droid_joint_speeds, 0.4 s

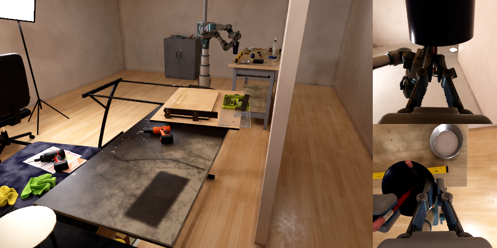R joints 108 56 -102 128 -103 73 -104, 457 -192 219, 42 10 -90, 0 -99 -11, 5. L joints 37 6 -33 105 85 -59 135, 445 -140 279, 1 -100 -6, 99 0 12, 7. Torso joints 442. Base. Camera 1081 -3571 654, -32 85 -42, 93 36 0

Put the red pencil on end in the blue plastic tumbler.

[0.00, 0.00, 0.00, 0.00, 0.00, 0.00, 0.00, 1.00, -0.12, 0.01, -0.03, -0.05, 0.02, 0.05, -0.28, 1.00, 0.000, 0.000, 0.000, 0.000]
